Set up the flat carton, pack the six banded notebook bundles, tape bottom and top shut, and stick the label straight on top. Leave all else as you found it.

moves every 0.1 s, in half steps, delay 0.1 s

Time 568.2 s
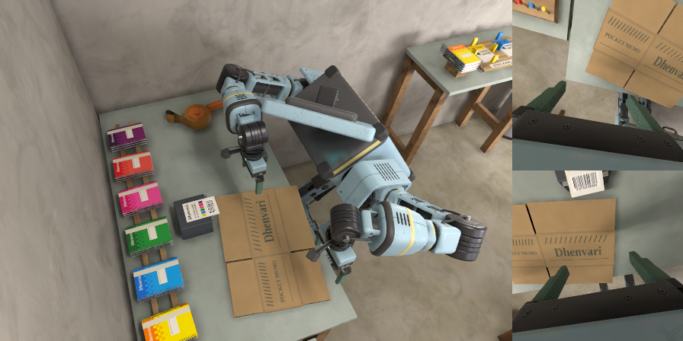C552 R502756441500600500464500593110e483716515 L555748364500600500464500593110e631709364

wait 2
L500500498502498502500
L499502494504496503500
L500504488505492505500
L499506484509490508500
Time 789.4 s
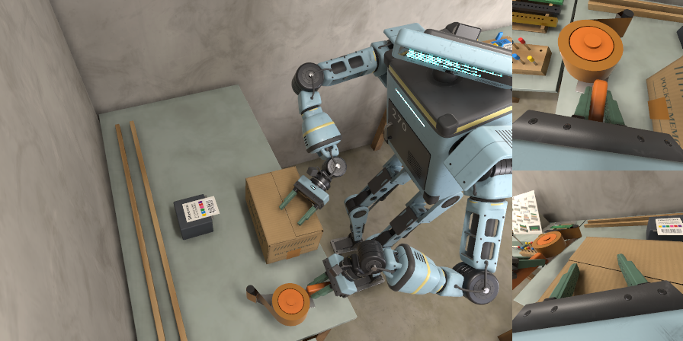C552 R531764410432534435431501572070e547708509 L546773355432571481482508598022e656753351

L471396535476530499500
L463400542472536499500
L460404547470538498500
L460408547470536498500
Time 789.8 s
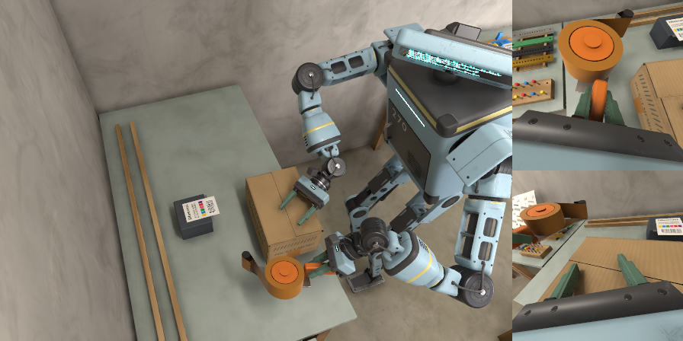C552 R531764410432534435431501572070e547708509 L540751363430570485506527596022e642745347

L460410549470538498500
L459414551467540500500
L461426555467540502500
L464440560465542501500
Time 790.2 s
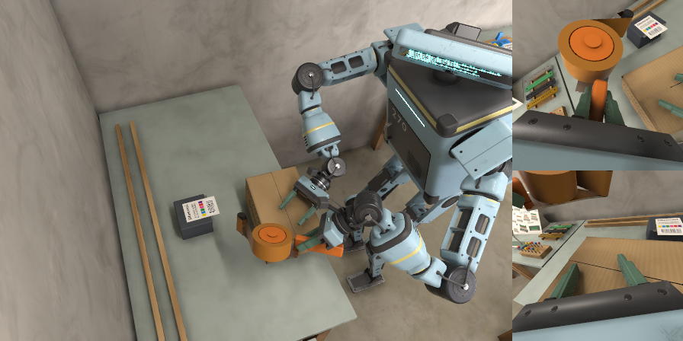C552 R531764410432534435431501572070e547708509 L533735373429569489530545584022e629738347

L468456561465542501500
L470466561465542503500
L470474561465542503500
L470474561463542503500
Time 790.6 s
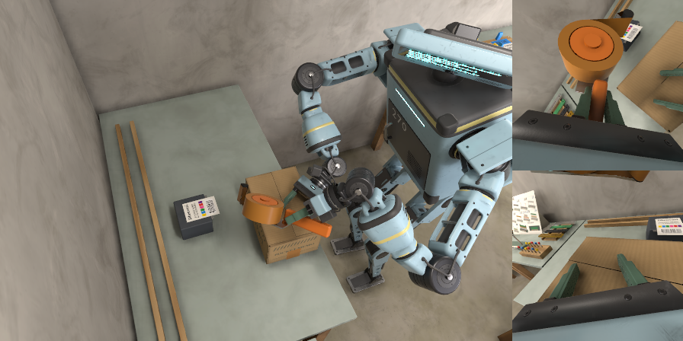C552 R531764410432534435431501572070e547708509 L525724387426567494556565551022e615729351

L472472562465542503500
L472474562465542503500
L473476564464542505500
L475476566464542505500
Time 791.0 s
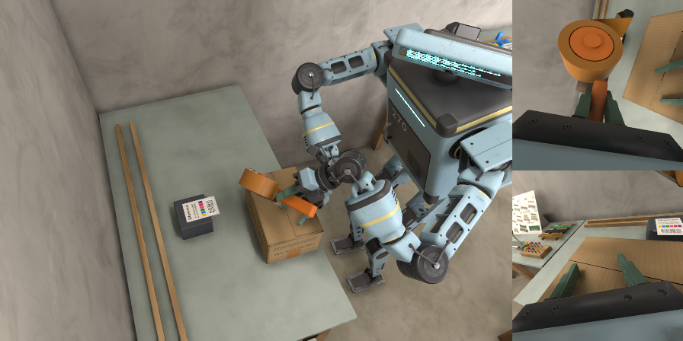C552 R531764410432534435431501572070e547708509 L519719401425566499566575511022e606723356

L480480570464542505500
L485484575464540505500
L492490582464540507500
L497492589464540507500
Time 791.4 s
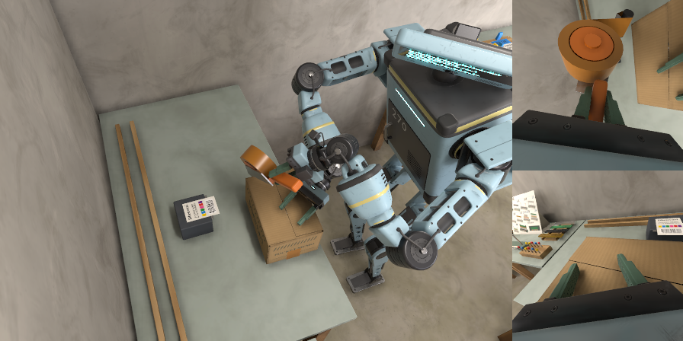C552 R531764410432534435431501572070e547708509 L516715417424564504561574470022e599716362

L501494590464540507500
L503496590466540510500
L502498592466542510500
L501500590464540507500
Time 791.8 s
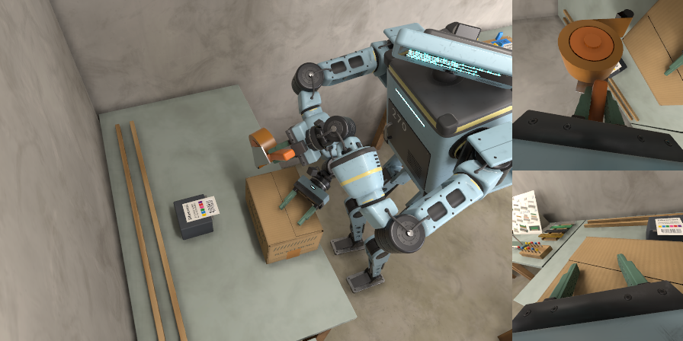C552 R531764410432534435431501572070e547708509 L516715436422562510542562434022e591711370

L496516583463530503500
L491538576464520497500
L487554565465510493500
L488556551469504492500
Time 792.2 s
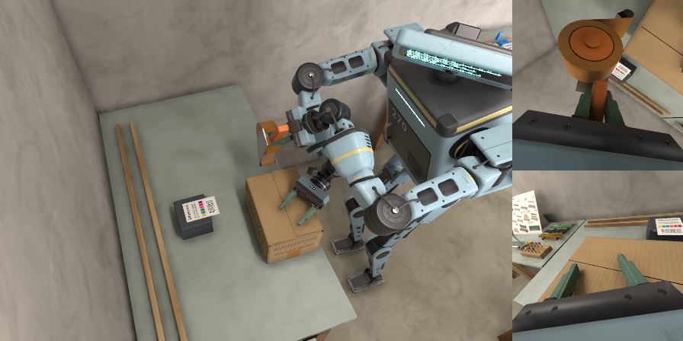C552 R531764410432534435431501572070e547708509 L515720454425565507526539412022e584707384

L492538529481500494500
hold
L500498498
hold
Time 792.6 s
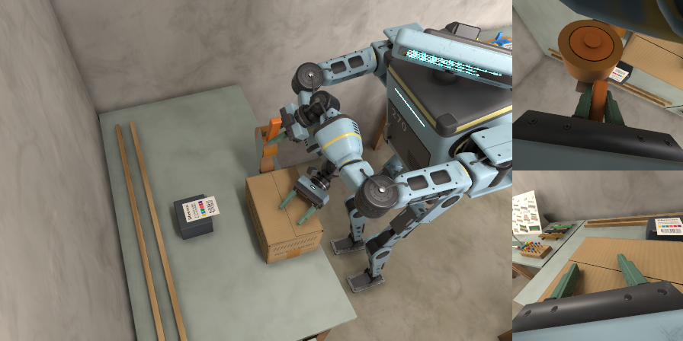C552 R531764410432534435431501572070e547708509 L513727460427568498527527408022e582706390

hold
hold
L498500500
L498500500
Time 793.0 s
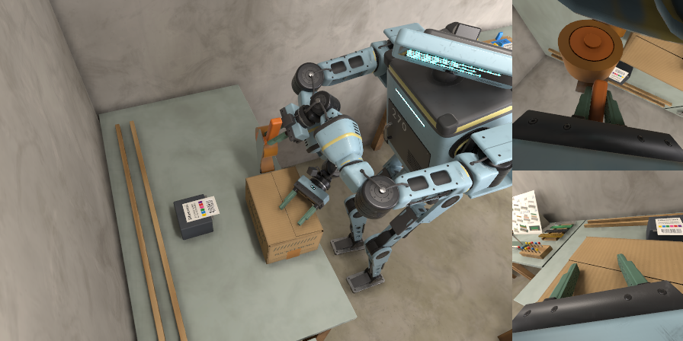C552 R531764410432534435431501572070e547708509 L513727459427568499527527408022e582706390

hold
hold
L498518512486500497500
L496534520474500495500
L500526510480500496500
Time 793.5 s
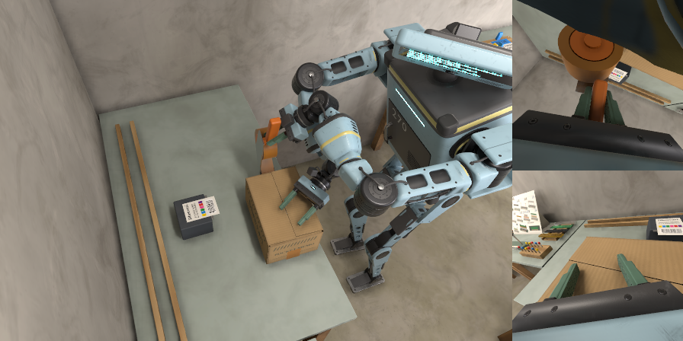C552 R531764410432534435431501572070e547708509 L513730461428569494527520406022e581706392

L504508489
L505500483
hold
hold
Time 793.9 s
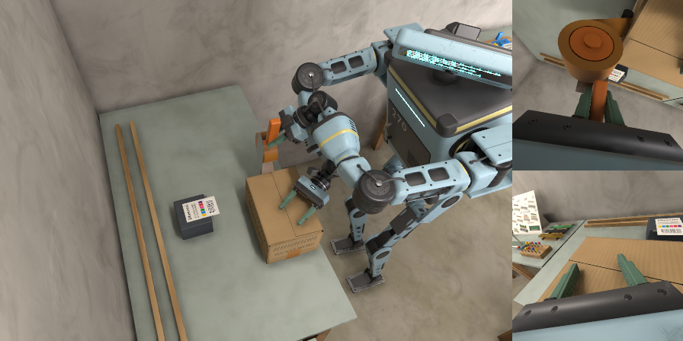C552 R531764410432534435431501572070e547708509 L514732460428569491527517405022e581706394

hold
L501484494496500499500
L502468490500500500500
L503460482504500501500
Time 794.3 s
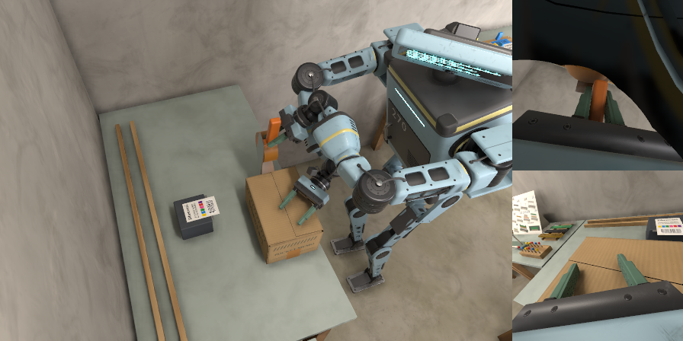C552 R531764410432534435431501572070e547708509 L514729460428569492527518405022e581705394

L504466478508500502500
L505474476509500504500
L505482476509500504500
L505488476511500504500
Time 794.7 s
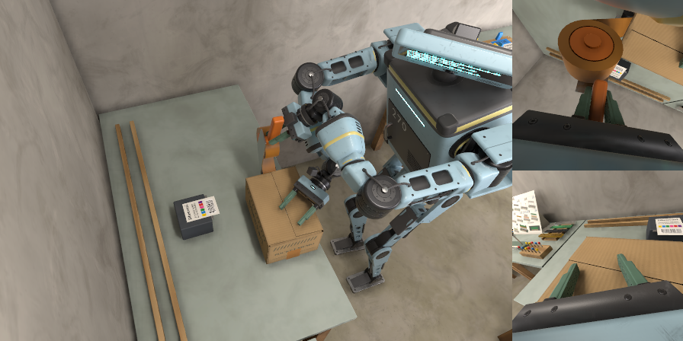C552 R531764410432534435431501572070e547708509 L515724456426567498526526407022e583705387

L507490477512500502500
L507492477512500502500
L507492477511500504500
L504494478509500504500
